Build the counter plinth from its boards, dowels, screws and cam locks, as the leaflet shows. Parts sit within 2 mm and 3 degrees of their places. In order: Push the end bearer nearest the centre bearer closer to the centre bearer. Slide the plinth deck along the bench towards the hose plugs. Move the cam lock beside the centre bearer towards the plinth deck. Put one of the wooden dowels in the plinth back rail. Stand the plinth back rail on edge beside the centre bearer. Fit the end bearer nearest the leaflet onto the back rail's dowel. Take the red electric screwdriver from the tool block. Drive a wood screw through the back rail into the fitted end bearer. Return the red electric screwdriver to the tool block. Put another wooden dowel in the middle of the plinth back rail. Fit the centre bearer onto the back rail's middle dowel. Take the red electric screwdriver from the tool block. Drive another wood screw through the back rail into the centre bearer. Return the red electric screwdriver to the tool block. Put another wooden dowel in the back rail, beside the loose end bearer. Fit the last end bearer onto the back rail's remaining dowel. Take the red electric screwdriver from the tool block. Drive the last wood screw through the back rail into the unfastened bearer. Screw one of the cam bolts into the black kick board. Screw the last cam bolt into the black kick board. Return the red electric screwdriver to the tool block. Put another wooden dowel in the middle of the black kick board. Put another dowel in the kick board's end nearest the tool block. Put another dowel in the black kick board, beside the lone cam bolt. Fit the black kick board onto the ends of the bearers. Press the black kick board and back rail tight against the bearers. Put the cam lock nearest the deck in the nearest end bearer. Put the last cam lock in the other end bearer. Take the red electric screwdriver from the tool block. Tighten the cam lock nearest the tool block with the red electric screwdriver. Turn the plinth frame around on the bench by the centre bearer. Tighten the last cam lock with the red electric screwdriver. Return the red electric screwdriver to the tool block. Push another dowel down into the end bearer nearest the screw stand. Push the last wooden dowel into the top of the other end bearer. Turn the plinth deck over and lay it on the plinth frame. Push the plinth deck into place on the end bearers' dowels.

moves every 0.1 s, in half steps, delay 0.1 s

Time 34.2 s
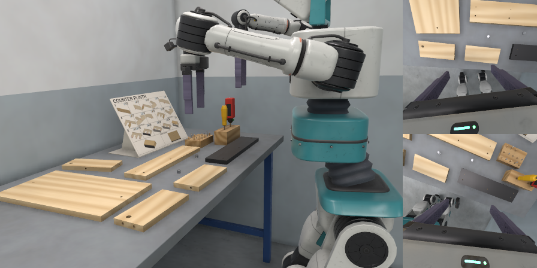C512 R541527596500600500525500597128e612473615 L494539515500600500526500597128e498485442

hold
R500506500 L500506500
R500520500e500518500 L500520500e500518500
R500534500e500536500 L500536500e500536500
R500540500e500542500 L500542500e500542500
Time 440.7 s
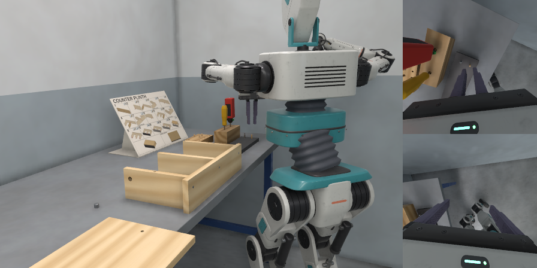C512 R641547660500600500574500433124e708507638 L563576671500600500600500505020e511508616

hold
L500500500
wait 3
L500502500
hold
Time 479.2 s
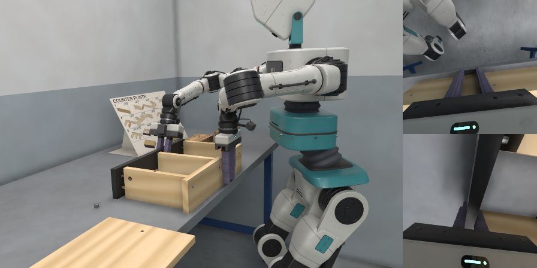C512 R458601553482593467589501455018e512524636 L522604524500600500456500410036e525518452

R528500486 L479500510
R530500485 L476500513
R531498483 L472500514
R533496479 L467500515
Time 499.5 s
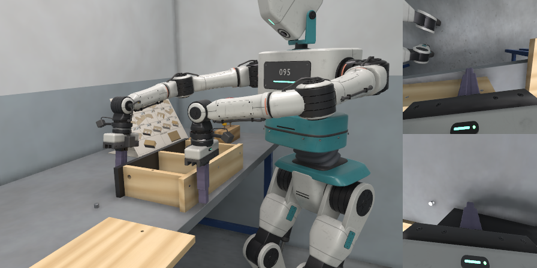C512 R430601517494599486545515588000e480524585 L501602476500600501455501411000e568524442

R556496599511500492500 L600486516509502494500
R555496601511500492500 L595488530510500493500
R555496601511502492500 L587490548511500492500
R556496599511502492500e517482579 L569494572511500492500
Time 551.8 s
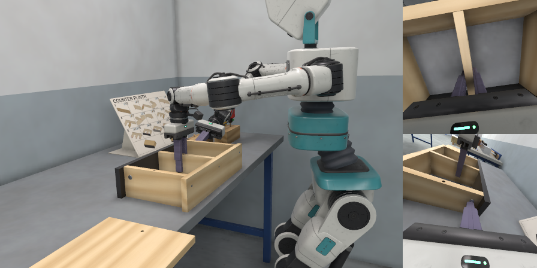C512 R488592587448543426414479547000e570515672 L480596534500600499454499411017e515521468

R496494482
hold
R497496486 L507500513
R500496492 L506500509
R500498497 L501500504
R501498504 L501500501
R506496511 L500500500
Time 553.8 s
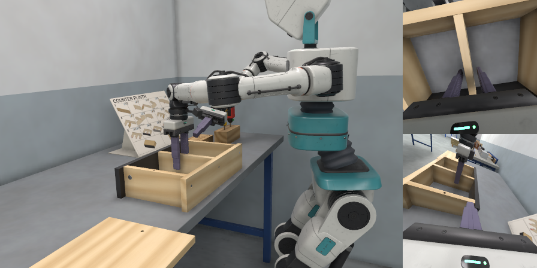C512 R491575593447542426415479549000e577503675 L480591534500600500452500412043e515520468

R496432513510526501540 L500414500
R497436517510532501540 L500408500
R497436517510534501540 L500408500500500500500
R497434520511536503528e535514516 L500438500
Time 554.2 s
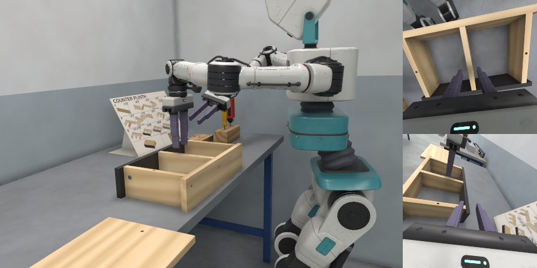C512 R491560596433546442427474563049e587497678 L480571534500600500451500413043e515511468

R497428523514538503500e520510509 L500474500
R498416527513544499500e503476494 L500494500
R500402531513550496500e485438476
R501396533513554496500e473416462
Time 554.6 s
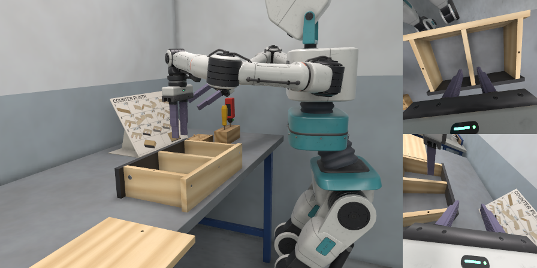C512 R490542601419550470450467580066e591496680 L480565534500600500451500413043e515508468

R503398534511554494500e471404448
R507402541510554490500
R513412552507554487500
R525440574503552483500
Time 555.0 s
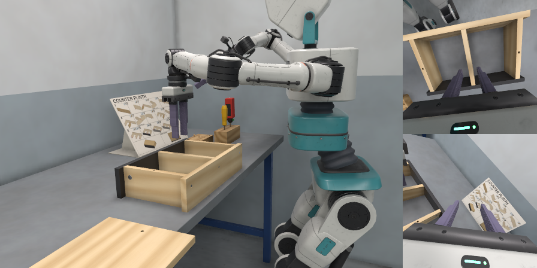C512 R492520609418556508483462591066e586477669 L480565534500600500451500413043e515508468

R534472596499550482500
R539492608496546482500e524490504
R542502610492542480500e530502513
R543506609490540479500e528512520
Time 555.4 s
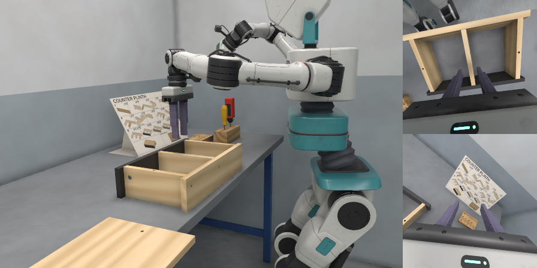C512 R500514630434567534511464593066e589470666 L480565534500600500451500413043e515508468

R542508608489538477500e525516520
R542504605486534477500
R542504602482530476500
R543506601479526476500
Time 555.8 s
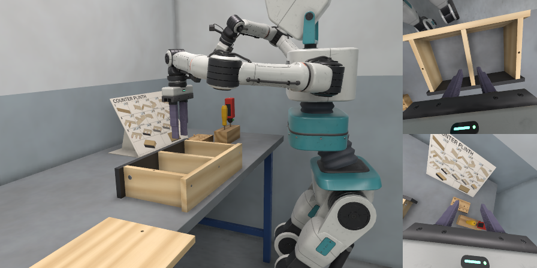C512 R509516653457581540530471591066e596473671 L480565534500600500451500413043e515508468

R542508599477524477500
R542506596475522477500e514516511
R541506595473520476500
R539514591472514477500
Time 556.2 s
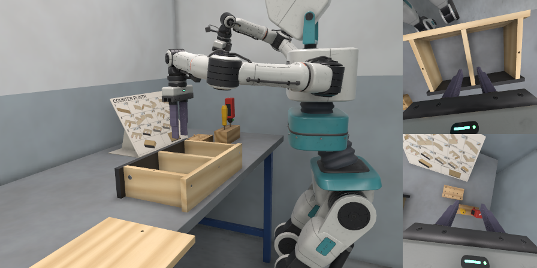C512 R518517675479594529541482589066e600479675 L480565534500600500451500413043e515508468

R538532586469510477500
R535556575466508480500
R528568560468506481500
R515546533480502489500
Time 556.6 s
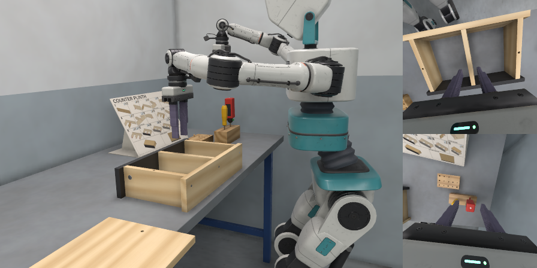C512 R526526693497600504546497589066e598484677 L480565534500600500451500413043e515508468

R504514510
hold
hold
hold
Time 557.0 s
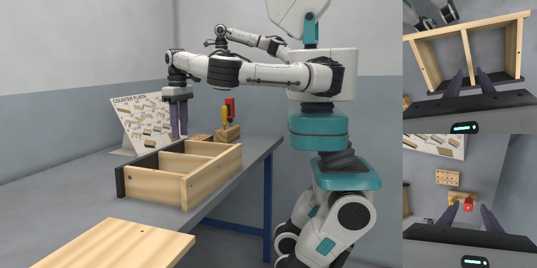C512 R527530695500600499546501589066e596486678 L480565534500600500451500413043e515508468

hold
R499500499
L499500501
hold
hold
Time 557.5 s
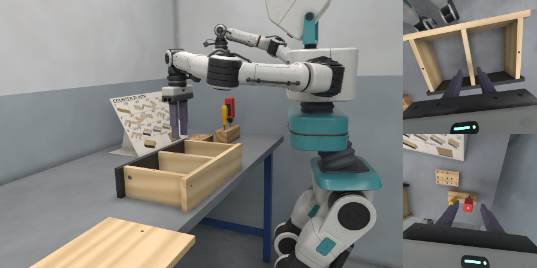C512 R527530695500600499546501589066e596486678 L480565534500600500451500413043e515508469

hold
B496500500
B485500500
B473500500
B470500500
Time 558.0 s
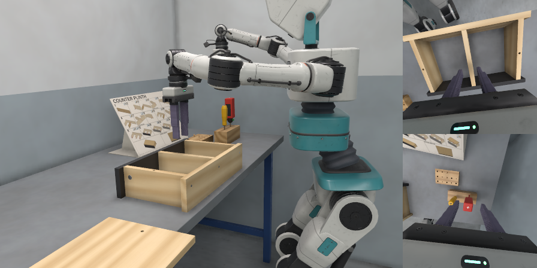C512 R530530695501600499546500589066e601486676 L483565533501600500451500413043e521508467

R503498500 B479500500
hold
hold
hold
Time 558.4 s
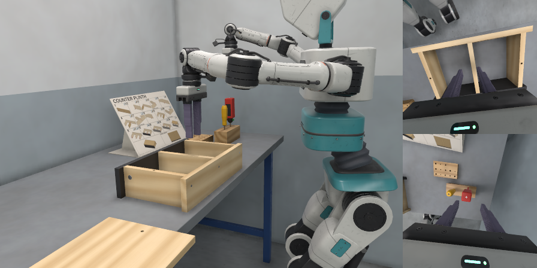C512 R539530693500600499546501589066e607486675 L491565532500600500451500413043e526508466

hold
hold
hold
R500530492
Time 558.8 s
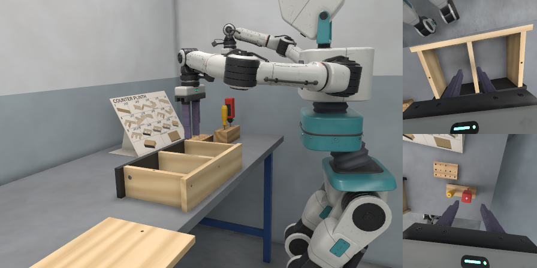C512 R538530693500600499546501589066e607486675 L491565532500600500451500413043e526508466

R500558483
R500570483
R497562483
R500538489
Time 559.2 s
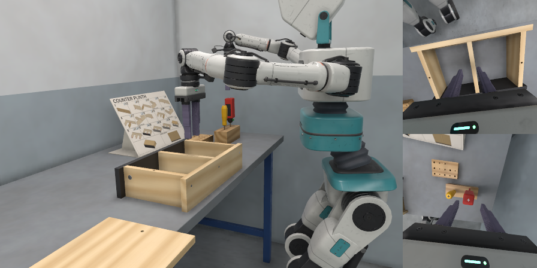C512 R538542690501600499546500589066e610492678 L491565532500600500451500413043e526508466

R501512496
hold
hold
R496532501
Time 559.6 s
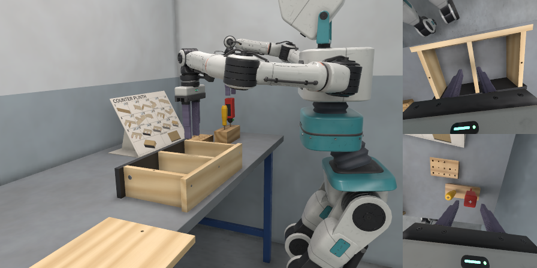C512 R538545689500600499546500589066e611493678 L491565532500600500451500413043e526508466

R494562503
R497576503
R499574501
R499574501
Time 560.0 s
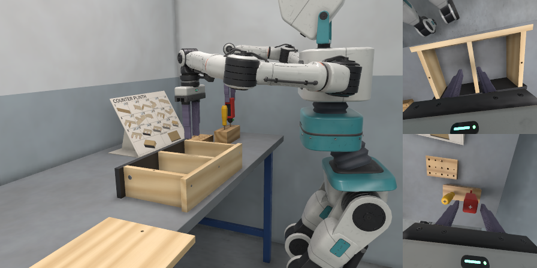C512 R537556689501600499546500589066e611497680 L490565532500600500451500413043e526508466

R499572501
R500568500
R500562500
R500548500
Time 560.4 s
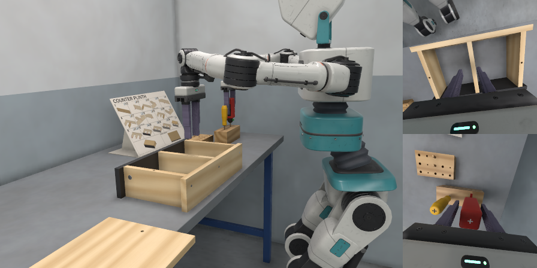C512 R537572689501600499546500589066e611502681 L491565532500600500451500413043e526508466

R500534500
R500518500
hold
hold
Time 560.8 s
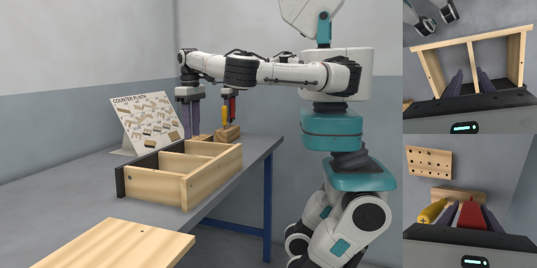C512 R537580689501600499546500589066e611504681 L491565532500600500451500413043e526508466

R500500500500500500460
R500500500500500500460
R500500500500500500460
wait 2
R500500500500500500460
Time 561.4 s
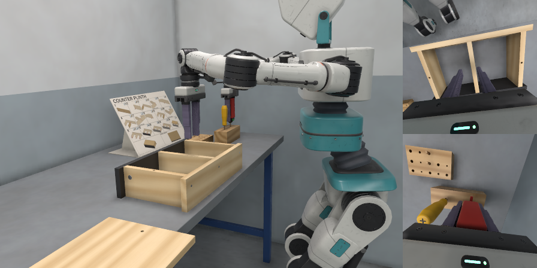C512 R537580690500600499546500589042e611504681 L491565532500600500451500413043e526508466

R499500499500500500490
R499500499500500500490
R499500499499500501490
hold
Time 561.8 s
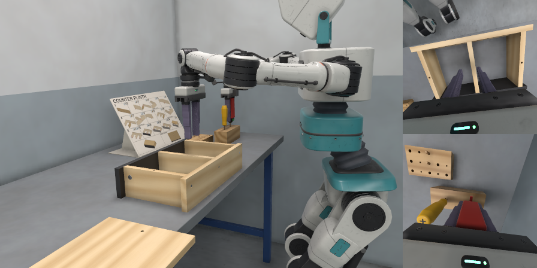C512 R537580689501600500546500589042e611504681 L491565532500600500451500413043e526508466

hold
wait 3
R500478500 L476538498500496500500
R500456500 L458570497500494500500
R499446499 L469554497500496500500
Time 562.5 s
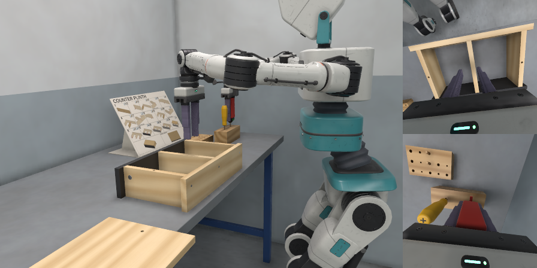C512 R537579689500600499546501589042e611504681 L488568532500600500452500412043e525509467

R499444499
R500444500 L500500500
R501446499
R500446500
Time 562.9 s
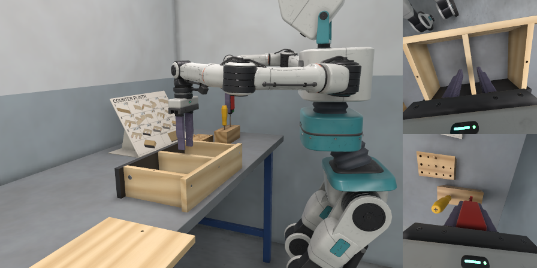C512 R537567689500600499546501589042e612501681 L485575531500600500454500411043e525512468

R500448500
R499464499
hold
hold
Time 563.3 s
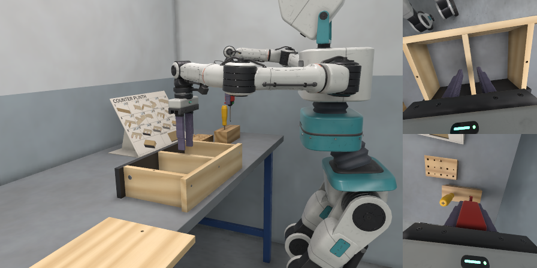C512 R537557689500600499546501589042e611499680 L485575531500600500454500411043e525512468

hold
hold
hold
L497526500
L497552500
